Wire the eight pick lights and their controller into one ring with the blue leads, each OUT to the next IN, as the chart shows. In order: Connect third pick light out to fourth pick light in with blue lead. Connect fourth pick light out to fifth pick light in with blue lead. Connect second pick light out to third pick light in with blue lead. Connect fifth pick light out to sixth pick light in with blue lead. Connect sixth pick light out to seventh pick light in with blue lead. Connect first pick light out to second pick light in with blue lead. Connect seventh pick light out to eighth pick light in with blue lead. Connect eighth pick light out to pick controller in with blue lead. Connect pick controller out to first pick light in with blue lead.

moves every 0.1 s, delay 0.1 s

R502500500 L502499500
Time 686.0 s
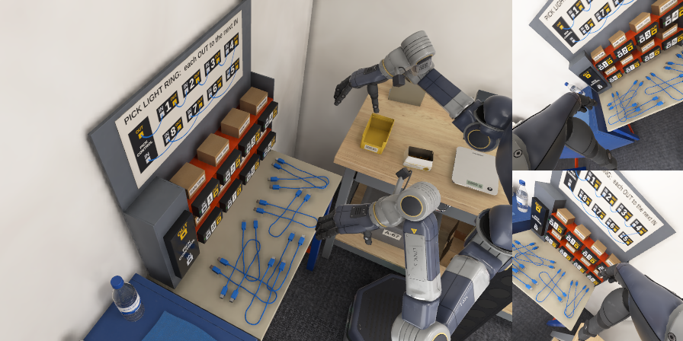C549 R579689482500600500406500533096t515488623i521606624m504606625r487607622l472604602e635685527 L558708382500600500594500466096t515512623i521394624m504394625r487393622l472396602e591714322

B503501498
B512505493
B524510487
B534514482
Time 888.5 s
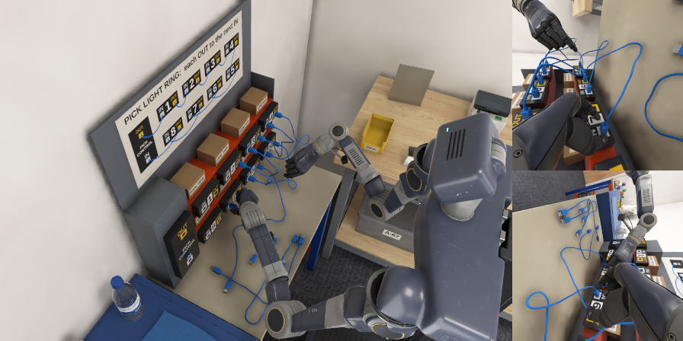C549 R539781496440573531453499412022t515521624i515573625m507544574r490540566l479539560e619775451 L488788460439570536449500414017t514475624i515430625m506456568r490458560l478459553e525759347

R532493481 L537488471500508500500m500500502r500501505
R522495487 L540490467500510500500m500500502l500500502
R512498493 L538495465499511499500
L533500466499511499500m500500502
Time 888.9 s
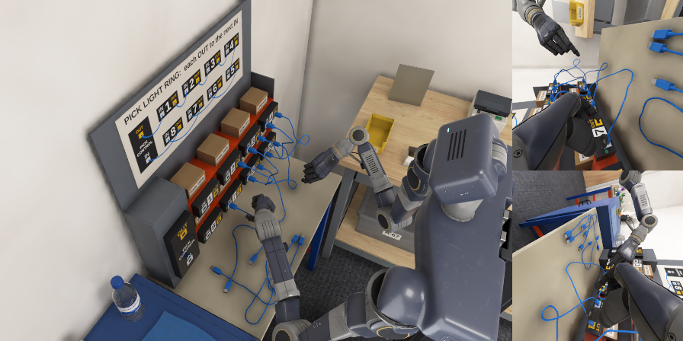C549 R553778488440573531453499412022t515521624i515573625m507544574r490540566l479539560e623778442 L504783449443570543440500420017t515476624i516430626m506456571r490460565l478460557e530765335

L522503475499512499500m500500502l501500501
R500499500 L512503484498514499500m500500502
L506504487497516499500m500500502
L505505487497518499500l500501501
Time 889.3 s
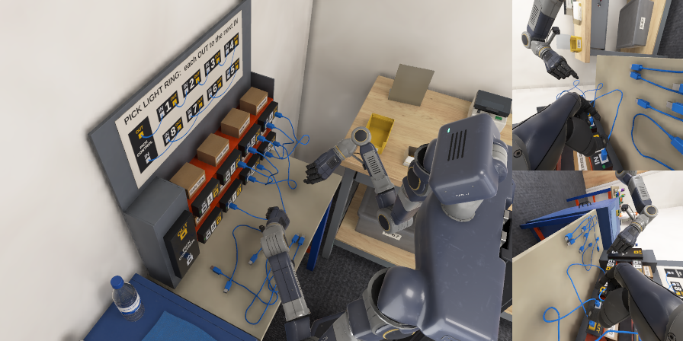C549 R554778488440574531453499412022t515521624i515573625m507544574r490540566l479539560e623778441 L514783438452571552426500433017t515476624i516430626m506456573r490460566l479460559e535768326

L505506487497519499500
L504506487497519499500
L502507487497519499500e484488499
L502508487496518499500
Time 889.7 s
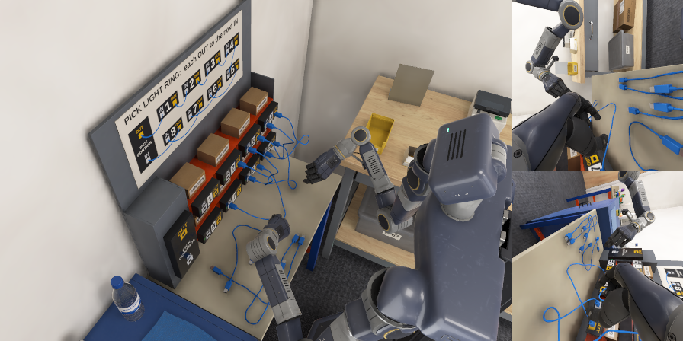C549 R554778488440574531453499412022t515521624i515573625m507544574r490540566l479539560e623778441 L517786433469574560410498456017t515476624i516430626m506457574r490460566l479461559e531765324

L501508487496518499500
L501509487497519499500
L501509487497519499500
L501509488497518499500
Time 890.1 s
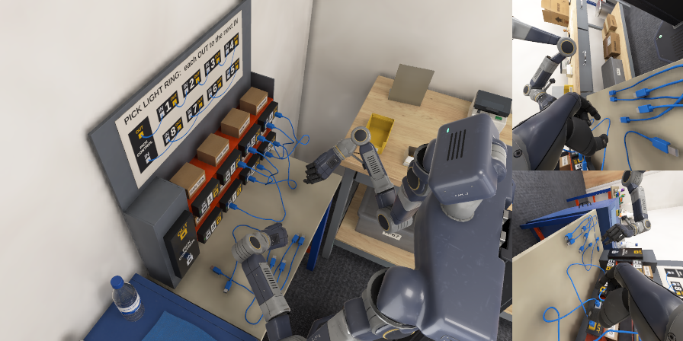C549 R554778488440574531453499412022t515521624i515573625m507544574r490540566l479539560e623778441 L518790428487577562402497483017t515476624i516430626m506457574r490460566l479461559e525760325

L501509489497518500500
L501510490497519500500
L501511491497519499500
L500512492497517499500
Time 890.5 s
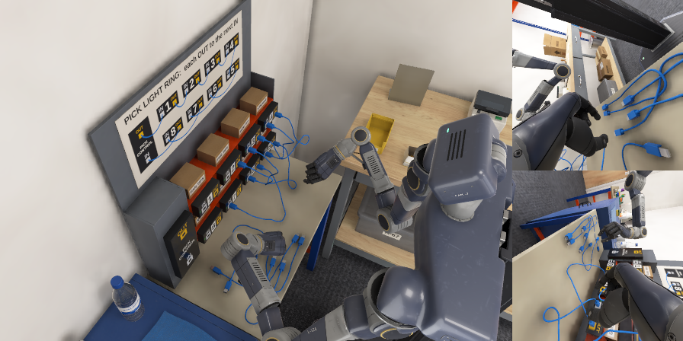C549 R554778488440574531453499412022t515521624i515573625m507544574r490540566l479539560e623778441 L519795423505580560401498511017t515476624i516430626m506457574r490460566l479461559e520756330

L501516492497512500500e493491512
L502520492498507500500
L501522494
L502522496500501500500
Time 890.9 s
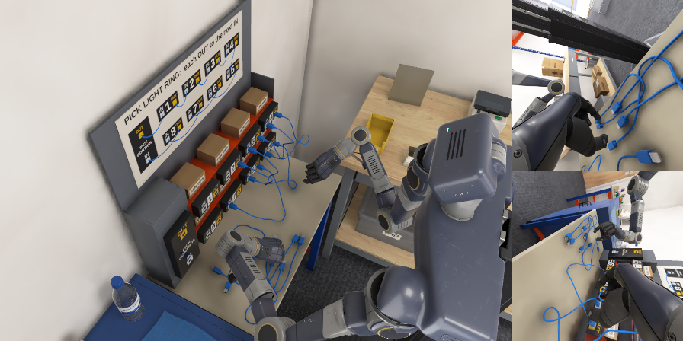C549 R554778488440574531453499412022t515521624i515573625m507544574r490540566l479539560e623778441 L519802420517582555405500530017t515476624i516430626m506457574r490460566l479461559e517753335

L501514498
hold
hold
L501499499
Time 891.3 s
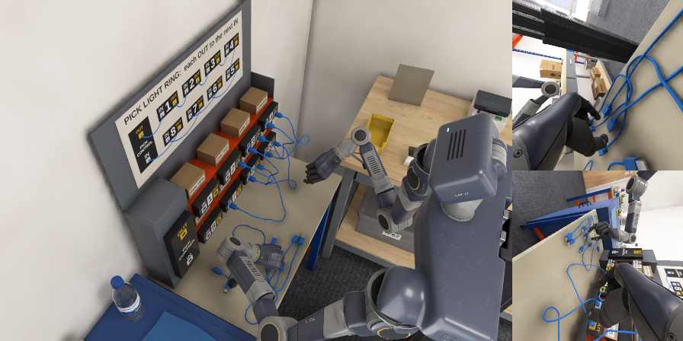C549 R554778488440574531453499412022t515521624i515573625m507544574r490540566l479539560e623778441 L519808419518582555405500531017t515476624i516430626m506457574r490460566l479461559e519754336

hold
hold
hold
R500500500 L500500500
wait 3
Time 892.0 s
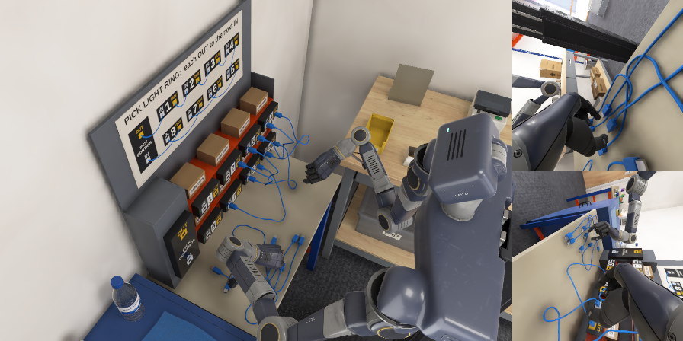C549 R553778488440574531453499412022t515521624i515573625m507544574r490540566l479539560e623778441 L519808419518582555405500531017t515476624i516430626m506457574r490460566l479461559e519754336

L501506499499501501500t500496501i499505500
L501513498498501501500
L501515498t501499500i500502500
L500513499t501493498i501508498m500500499l500500499
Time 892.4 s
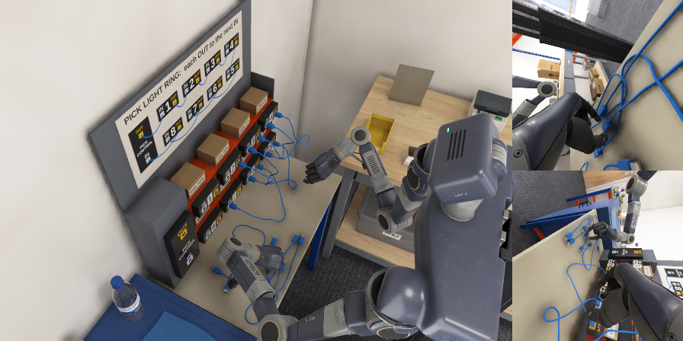C549 R554778488440574531453499412022t515521624i515573625m507544574r490540566l479539560e623778441 L519812419517583553405500532012t515473625i515434626m506457574r490460566l479461559e519755337

L501508499t500499500i500501500m499500500l501500500
hold
Lm500500501l500500501
hold
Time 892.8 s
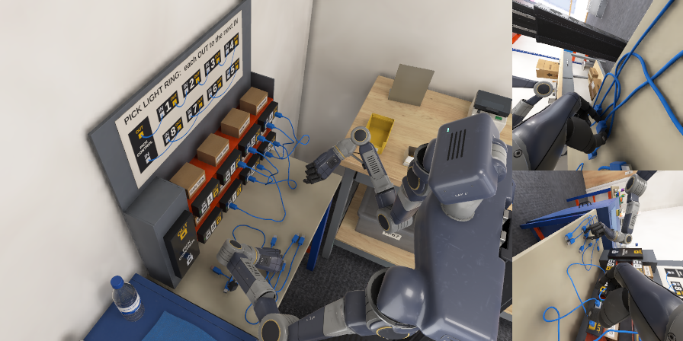C549 R554778488440574531453499412022t515521624i515573625m507544574r490540566l479539560e623778441 L519815418517583553405500531010t514471624i515436626m506457574r490460566l479461559e520755338

Lt501501500
hold
R500500498500501500500t500504500i500497500 Lt501495500i500505500
R496500494500505500500t500510500i500490500 Li501506500
R490502488499509500500t501508499i501493499m500500499r500500499l500501499 L501499499i501506500
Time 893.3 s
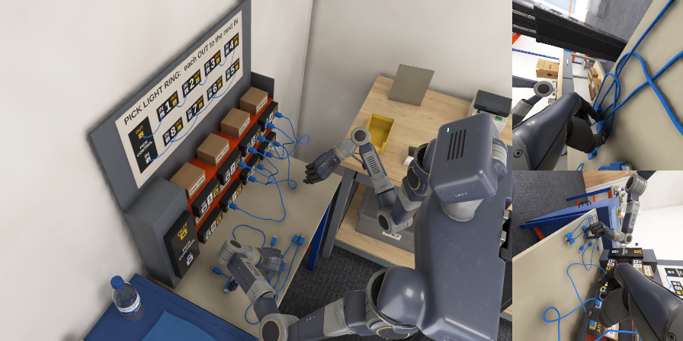C549 R553778488441574532452499412019t515523624i515571625m507544574r490540566l479539560e623778441 L519815418517583553405499531008t514470625i515438626m506457575r490460566l478461560e520755337

R484504481499513499500t500501500i500499500m499500500r500501500l500501500 L498492499500497499500t501494500i501506500
R480505476499517498500t500501500i500498500r500501500 L495485499501494499500t502491497i501509497m500500499l501500499
R478505474499519498500t500511497i501488497m500500499r500500499l500500499 L492484498501492500500t503478492i504522491m500500497r500500498l501499498e498498488
R478505474498519499500t499501500i499499500m500500501r500499500l500499500 L490488497501490500500t504467485i506532483r500500497l501500497e499499488
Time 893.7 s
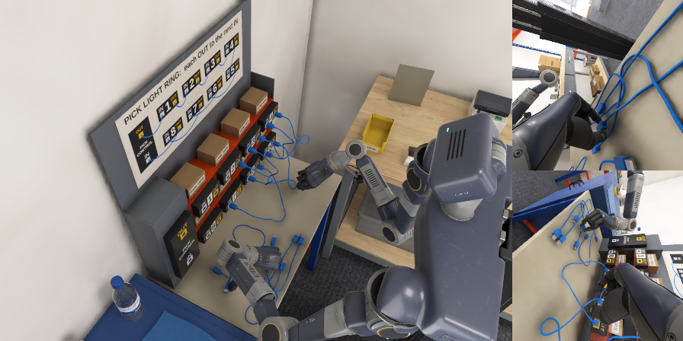C549 R546780480451576542434499425011t515529624i516565625m506544574r490541566l479540560e624780431 L517811418514582555403500526004t515467625i516441626m506457574r490460566l479461559e520755336

R478505475498519499500t500503499i500497499m501500500 L484493496501487500500t505465483i506534481m500500497r500500497l501500497e501502487
R478505476499519499500t501512496i502489496m500500498r500500498l500500498 L480496495500484500500m500500497r500500497l501500497e504504486
R480506476499519499500t501500500i500499500m500499500r500501500l501500500 L477498495500482500500m500500497r500500497e505504486
R482507476499519499500t501509498i501492498m500500498r500501498l501501499 L477498495501482500500m500500497r500500497l500500498e505503487
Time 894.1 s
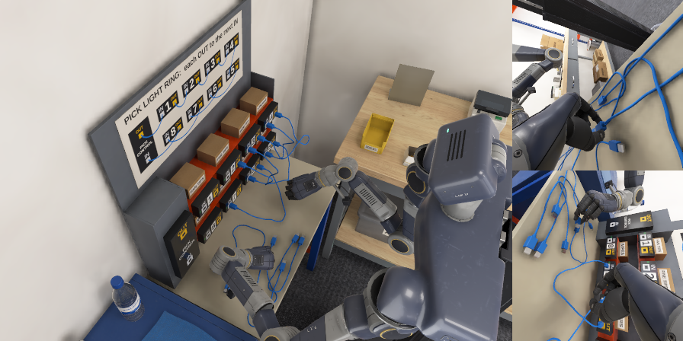C549 R536783470466578552415499447000t516539621i517554622m506544573r490540565l478539558e628780423 L509808417503582557400500505001t512465624i516442626m506456570r490460562l479461556e520756330

R485508476499519499500t500494503i499507503m500500501r500500501l500500501 L477498495500482500500m500500497r500500497l500500498
R489509477499519499500t500505499i500495499m500500499r500500499l500500499 L478498496500483500500
R492510480499519499500t499492503i499508503m500500502r500500502l500500501 L483498497500486500500m500500497r500499497l500499498
R495510482499519500500 L489498497500490501500
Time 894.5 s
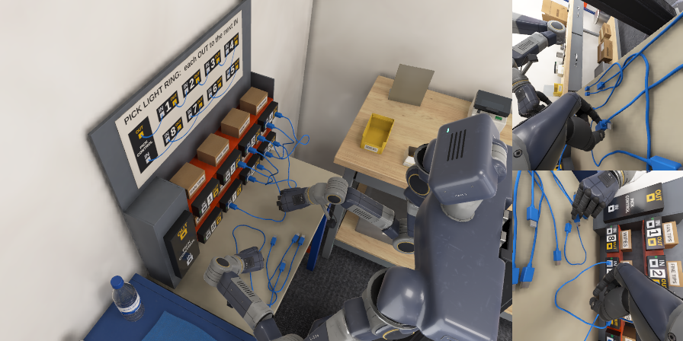C549 R531787460484580558404501473000t516539622i516555623m506543573r490540565l479539558e630780424 L498808415488582556402500478001t512465624i516442626m506456567r490460559l479461553e523758325

R498510483499520501500i499507502 L495499499m500500497
R501511484499520501500 Lm500499498r499499499l500499499
R502511485499519501500 L500499500500500500500
R504512485499519500500
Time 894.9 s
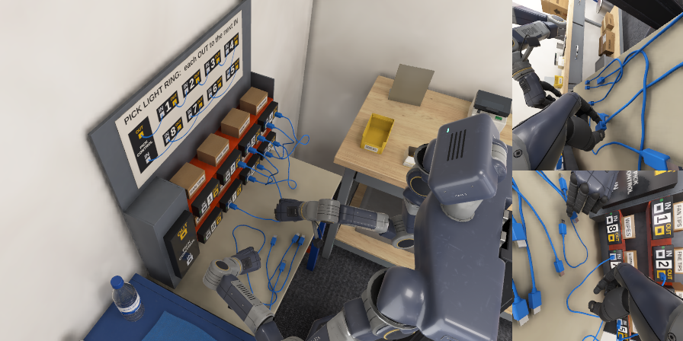C549 R531792453501581559400500502006t515532625i516562626m507544574r490541566l479539559e627780428 L496807415484582555404500472002t512465624i516442626m507456564r490459557l479459552e524758323

R505513485499520500500 Lm500500499r500499499l500499499
R505513485499520500500
R505512485499519500500
R505513486499518500500e474496513
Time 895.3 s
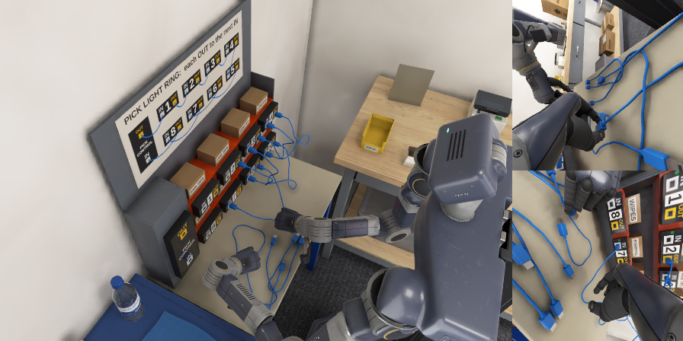C549 R533797446518581555405500531006t515532625i516562626m507544574r490541566l479539559e620779434 L495807415484582555404500472002t512465624i516442626m507455563r490458556l478458551e524758323

R505514486499514500500
R506515487499510500500
R506516486
R506517486
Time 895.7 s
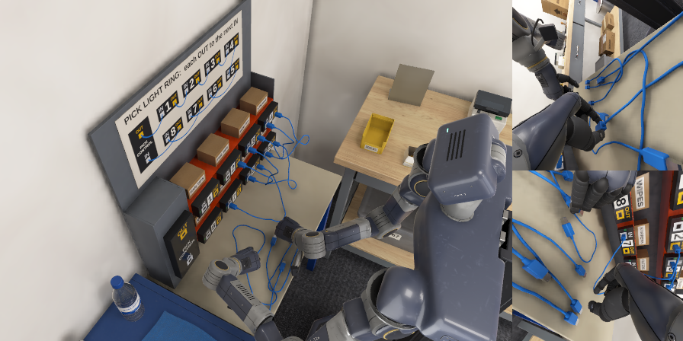C549 R535804440528582550412500548006t515532625i516562626m507544574r490541566l479539559e612778437 L495807415484582555404500472002t512465624i516442626m507455563r490458556l478458551e524758323

R505511491
hold
R501500500
hold
hold
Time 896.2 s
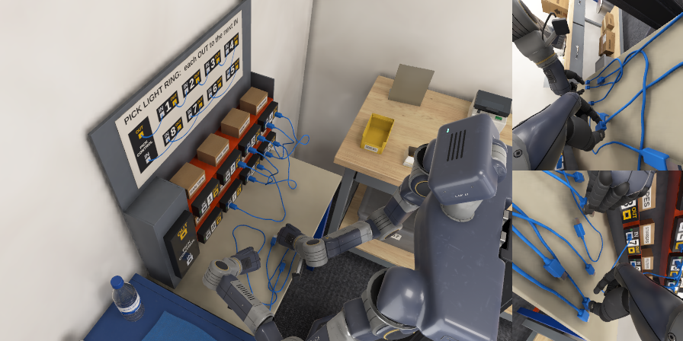C549 R536808437528582550412500548006t515532625i516562626m507544574r490541566l479539559e613778436 L495807415484582555404500472002t512465624i516442626m507455563r490458556l478458551e524758323

hold
L502499500
L502499501
hold
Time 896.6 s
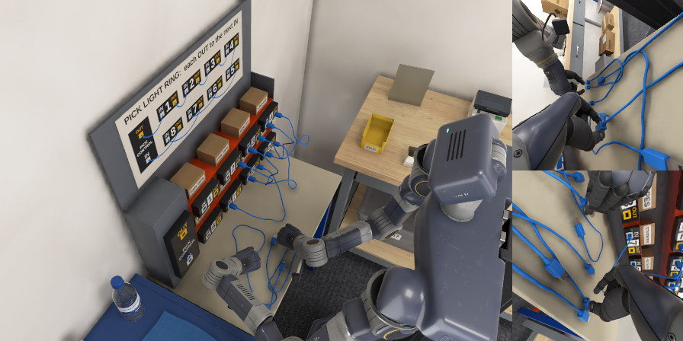C549 R536808437528582550412500548006t515532625i516562626m507544574r490541566l479539559e613778436 L496807415484582555404500472002t512465624i516442626m507455563r490458556l478458551e524758323

R501500501
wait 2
R501499500
R501503500
R500510499500501501500
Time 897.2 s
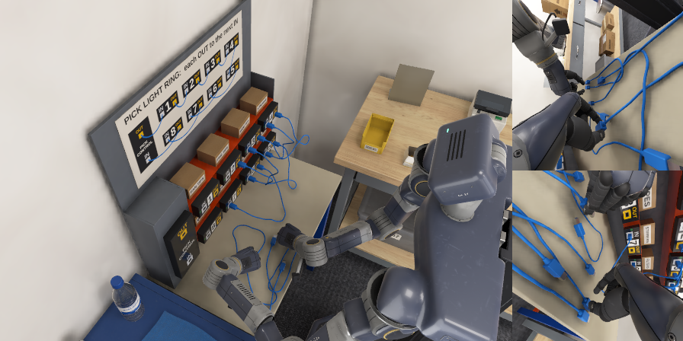C549 R536808437528582550412500548006t515532625i516562626m507544574r490541566l479539559e613778436 L496807415484582555404500472002t512465624i516442626m507455563r490458556l478458551e524758323

R500515499
R501516499
R501512500
R501505500
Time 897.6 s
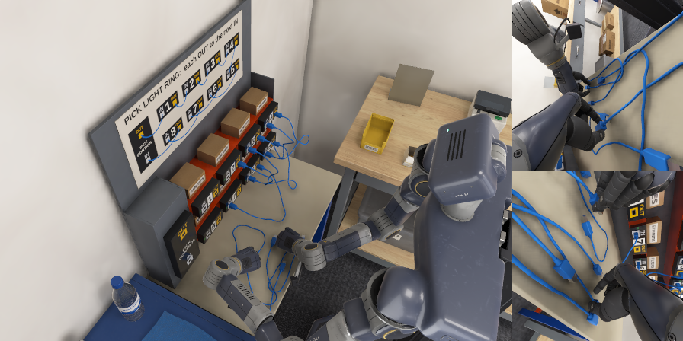C549 R536814437528582550413500549006t515532625i516562626m507544574r490541566l479539559e614779435 L496807415484582555404500472002t512465624i516442626m507455563r490458556l478458551e524758323

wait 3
Rt501499500i500501500
Rt501507500i501495500
hold
hold
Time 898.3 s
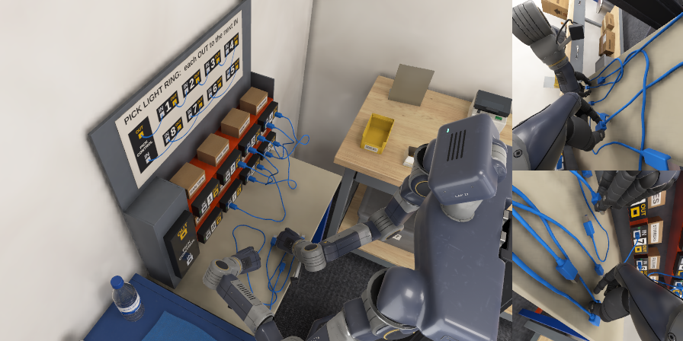C549 R536815437528582550413500549005t514532625i515562626m507544574r490541566l479539559e614779435 L496807415484582555404500472002t512465624i516442626m507455563r490458556l478458551e524758323

Rt500506500i501493500
Rt500506500
Rt500507499i501493499
Rt500507499i501491498
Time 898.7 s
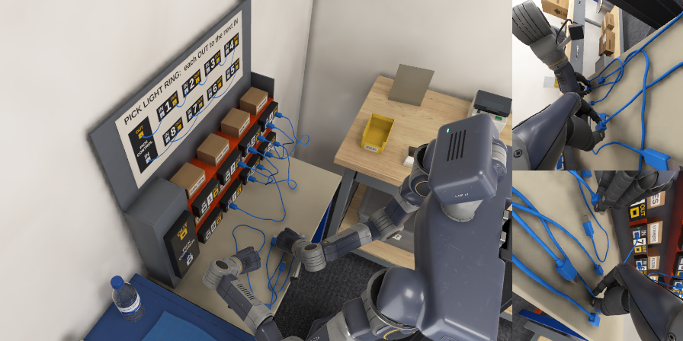C549 R536815437527582550413499549000t515540625i516557627m507544574r490541566l479539559e614779435 L496807415484582555404500472002t512465624i516442626m507455563r490458556l478458551e524758323

hold
Rt500504499i501494499
Rt501511496i502486496m500500498r500500498l500500499
Rt502520492i504478491m500500497r500500497l500500497
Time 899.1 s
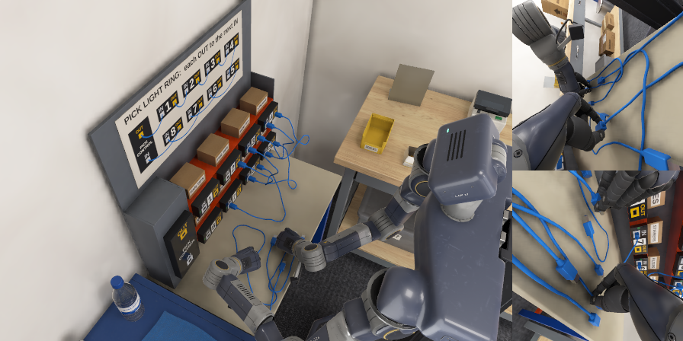C549 R536815437528582550413499549000t515541626i516556627m507544574r490541566l479539559e614779435 L496807415484582555404500472002t512465624i516442626m507455563r490458556l478458551e524758323

Rt503525489i505474488m500500497l501500497
R500501501500499500500m500500497r500500497
R495501503500496500500m500500497r500500497l501501498
R491501506500494500500i505474489m500500497l500500498
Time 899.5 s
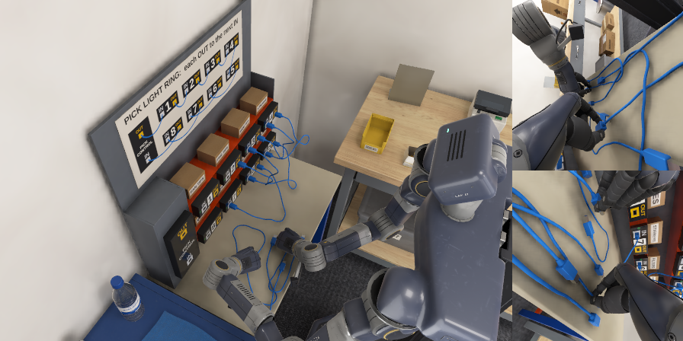C549 R536815437527582550413499548000t515542625i516555626m507544571r490541563l479539557e614779435 L496807415484582555404500472002t512465624i516442626m507455563r490458556l478458551e524758323

R489500507500494500500m500500497r500500497l500500498
R490500507500494500500m500500497l500500498
R491500506500494500500m500500497r500501497l500501498
R494500504500496500500m500500497l500501498
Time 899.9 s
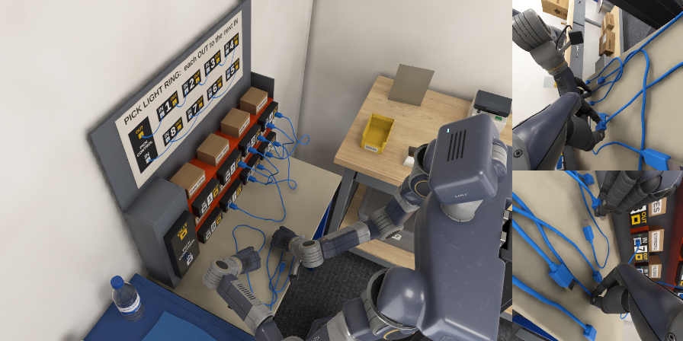C549 R531815439523582553409500541000t515541625i516554626m507544567r490540560l479540554e614779436 L496807415484582555404500472002t512465624i516442626m507455563r490458556l478458551e524758323

Rm500500497r500501498l500501498
Rm500501498r500501498
Rl500501499
Rm500501499r499501499
Rt502522491i504477490m500500501
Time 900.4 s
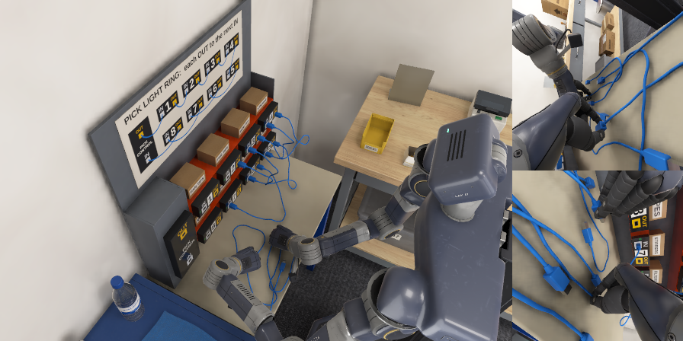C549 R529815440521582553407500537000t515541625i516554626m507545563r490542556l478541551e614779436 L496807415484582555404500472002t512465624i516442626m507455563r490458556l478458551e524758323

Rt501508496i502490496m500499504r500498502l500499501
Rt500493499i499506499m500498508r500498507l501498506
Rt500488499i498514500m500500506r500498509l501498505
Rt500486500i499512499m500501505
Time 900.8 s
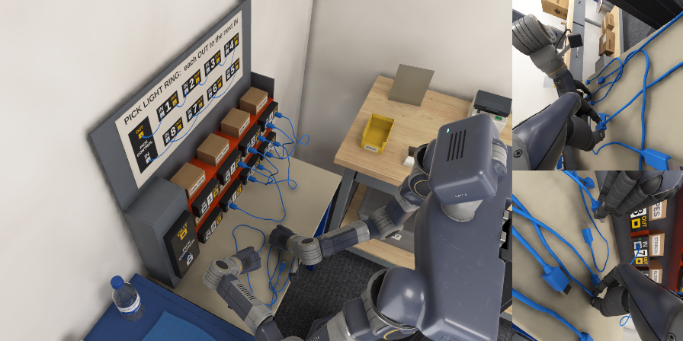C549 R529815440521582553407500537000t515538624i516556626m507543569r490540561l479540555e614779436 L496807415484582555404500472002t512465624i516442626m507455563r490458556l478458551e524758323

Rt500491500i499511499m500501503r500501503l500500502
Rt500497500r500500501
Ri500501500m499500502r500500501l500500502
Ri500498501l500500502
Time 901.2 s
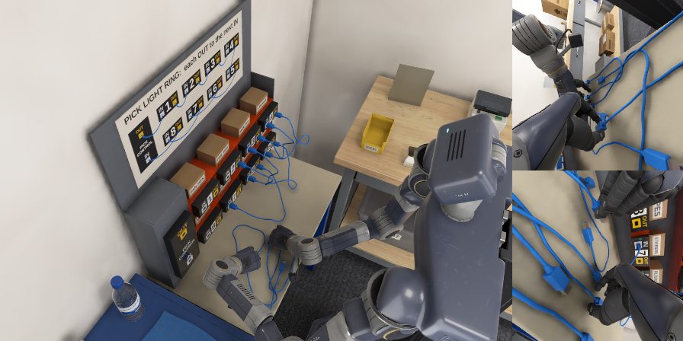C549 R529815440521582553407500537014t515527624i515569625m507544573r490540566l478540557e614779436 L496807415484582555404500472002t512465624i516442626m507455563r490458556l478458551e524758323

Rt500501500i500497501m500499501
R500495500
R499487500t500506499i500495499r500500499
R495482500500499500500t500500501i500499500r500501500
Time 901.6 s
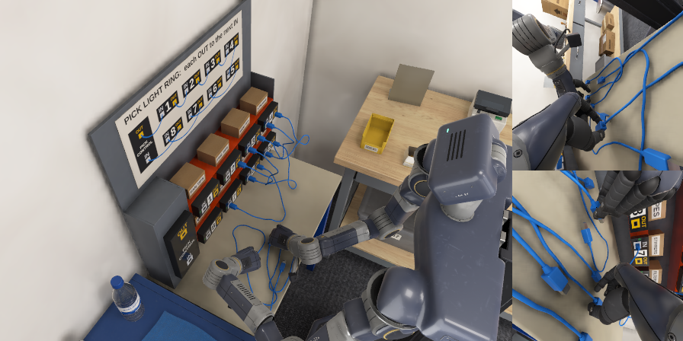C549 R529814440521582553407500537011t515528624i515566626m506543574r490540566l478539559e614778436 L496807415484582555404500472002t512465624i516442626m507455563r490458556l478458551e524758323

R488484499500497500500t500499500
R482490499500496500500
R481496500500496500500 Lt509466484r500499500
R486499500500497501500r500499500
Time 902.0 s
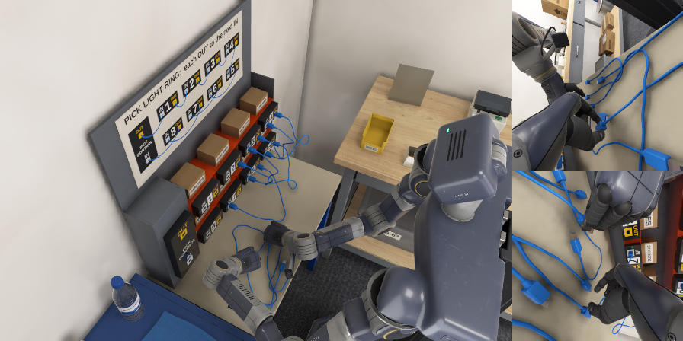C549 R522808440519582554406500533011t515529624i515565626m507543574r490541566l478540559e608777438 L496807415484582555404500472002t512465624i516442626m507455563r490458556l478458551e524758323

hold
R500499499
hold
hold
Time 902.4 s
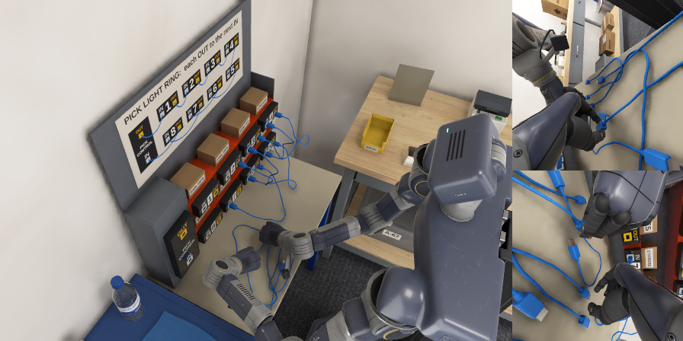C549 R520808440517582555405499531011t515528624i515565626m507543574r490540566l478540559e605776439 L496807415484582555404500472002t513466624i516442626m507455563r490457556l478458551e524758323

hold
hold
hold
R500503501500496499500i500499500
R498507501500492499500
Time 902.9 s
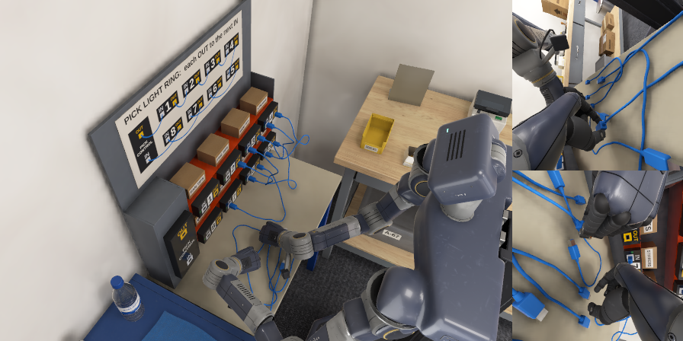C549 R520808440517582555405499531011t515528624i515565626m507543574r490540566l478540559e605776439 L496807415484582555404500472002t513466624i516442626m507455563r490457556l478458551e524758323

R498509501500492500500
R498509501500493500500
R499511501
R501512501
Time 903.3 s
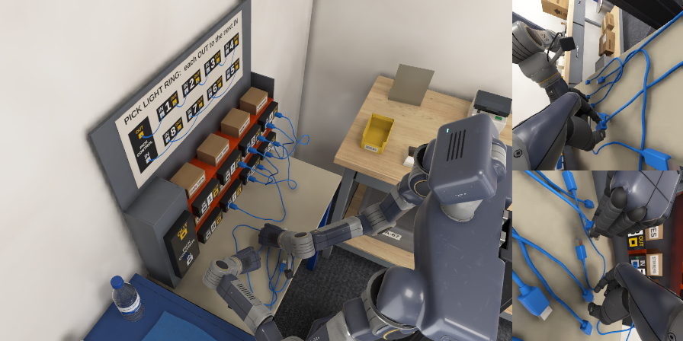C549 R518812440512582556402500521011t515528624i515565626m507543574r490540566l478540559e609777439 L496807415484582555404500472002t513466624i516442626m507455563r490457556l478458551e524758323

R501507500
R501502500
hold
Ri500501500
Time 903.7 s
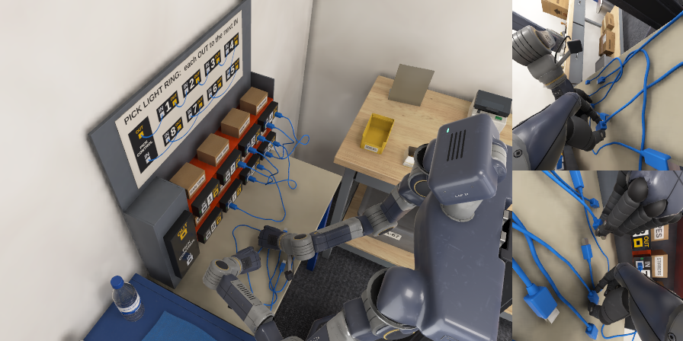C549 R518815441511582557402500520010t515528624i515564626m507543574r490540566l478540559e609777439 L496807415484582555404500472002t513466624i516442626m507455563r490457556l478458551e524758323

hold
Lt506466483
Rt500503500i500496500
Rt500504500i500495500
Rt500504500i501495500
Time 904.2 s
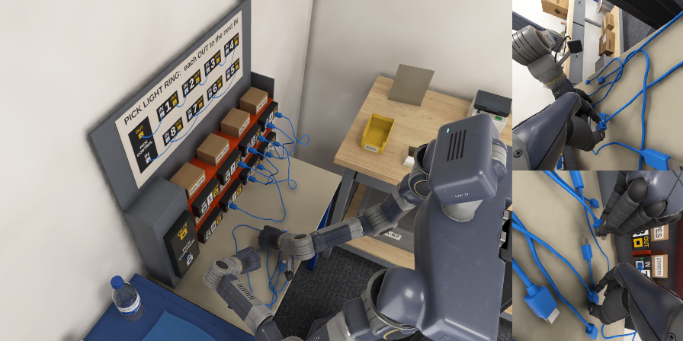C549 R518815441511582557402500520009t515530624i515563626m507543574r490540566l478540559e609777439 L496807415484582555404500472002t512466624i516442626m507455563r490457556l478458551e524758323

Rt500504500i501494500
Rt500504500i501494500
Rt500505499i501492498
Rt502518493i504480491m500500498r500501498l501500498
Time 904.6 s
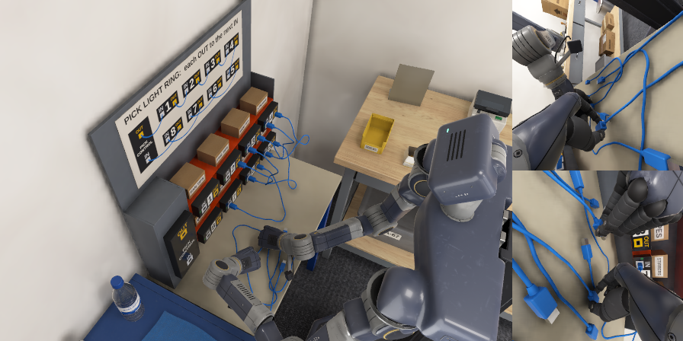C549 R518815441511582557402500520004t515532625i515560627m507543574r490540566l478540559e609777439 L496807415484582555404500472002t512466624i516442626m507455563r490457556l478458551e524758323

Rt504530487i506470484m500500497r500500497
R502499500t504530486m500500497r500500497l501500497
R503493499499502500500t504532485i505468483m500500497r500500497e496499504
R504485498499504501500t503529487i505471485m500500497r500500497l501500498
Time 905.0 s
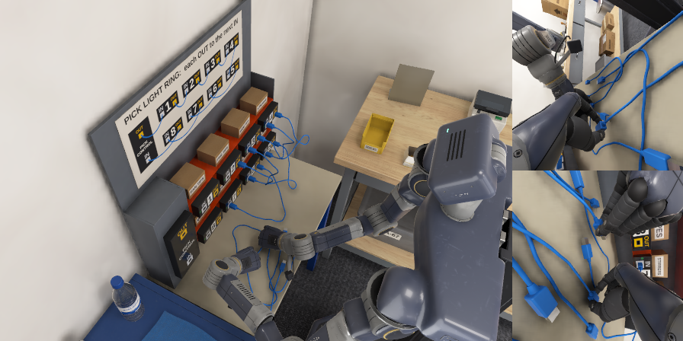C549 R518815440512582556402501520002t515534624i516558625m507543571r490540563l479540557e609777439 L496807415484582555404500472002t512466624i516442626m507455563r490457556l478458551e524758323

R508485497500506501500t503521492i504479491m500500497r500500497l500500498
R512489495500508500500t502514495i502486494m500500497r500500497l500500498
R518494493500511500500m500500497l500500498
R523498491500512500500m500500497r500501497l500501498
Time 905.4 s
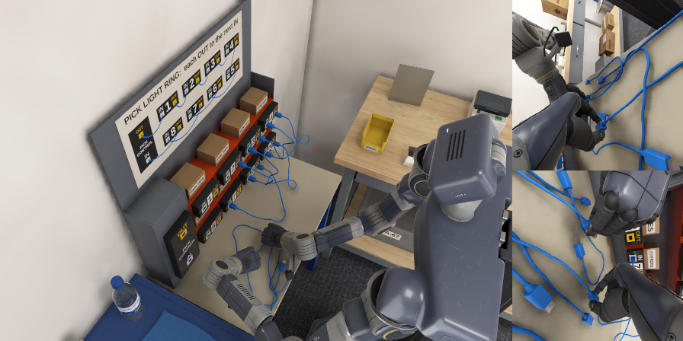C549 R522809439517582554405500530003t515533624i516559625m507544567r490540560l479540554e608777439 L496807415484582555404500472002t512466624i516442626m507455563r490457556l478458551e524759323

R525501490500513499500t502516495i502483494m500500497l500501498
R523501491500513499500t503519493i503480492l500501498
R517504493500510500500t503522491i504477490m500501498r500501499
R512508495500506500500t503521492i504479491r500501499l500501499
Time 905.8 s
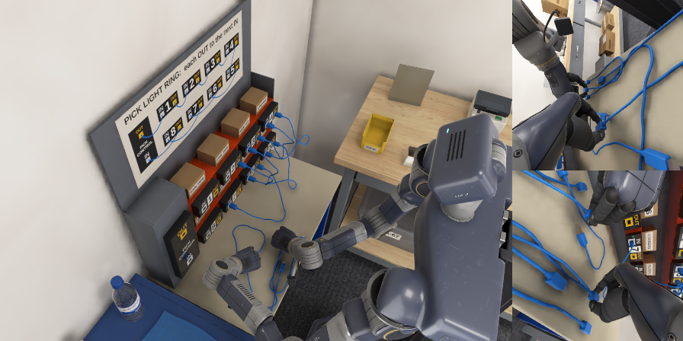C549 R532810434527582550412500547003t515534624i516559625m507544564r490541557l478541552e608778437 L496807415484582555404500472002t512466624i516442626m507455563r490457556l478458551e524758323

R508511497500504500500t503517494i503482493m500501498
R505512498500503500500t502513496i501485495r499501499
Rt503513496i499485494
R501502500r499501499
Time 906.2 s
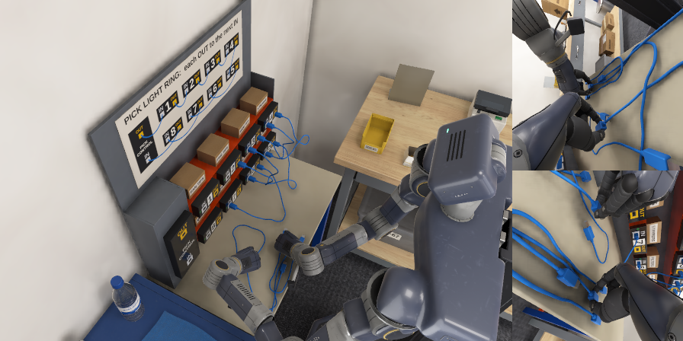C549 R535814433530582549415500552003t515534624i517559626m507545562r490542556l478542551e609778436 L496807415484582555404500472002t512466624i516442626m507455563r490457556l478458551e524758323

Ri501485494m500500501r500501499
hold
hold
hold
